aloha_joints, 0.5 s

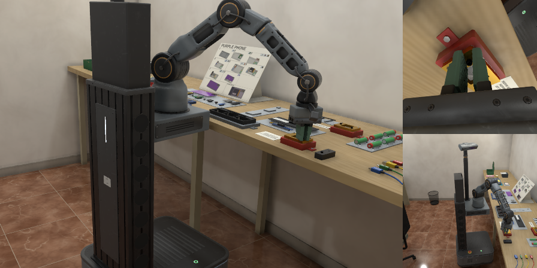R joints 69 44 88 0 48 -125, 240 -485 43, -1 0 -100, -83 56 0, 11. Torso joints 463. Base. Camera -894 -1142 422, 67 68 -29, 72 -69 4
[1.212, 0.764, 1.539, -0.008, 0.839, -2.181, 0.12, 0.463, 0.000, 0.000, 0.000]

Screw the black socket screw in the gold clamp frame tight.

[1.212, 0.763, 1.541, -0.008, 0.837, -1.885, 0.00, 0.463, 0.000, 0.000, 0.000]
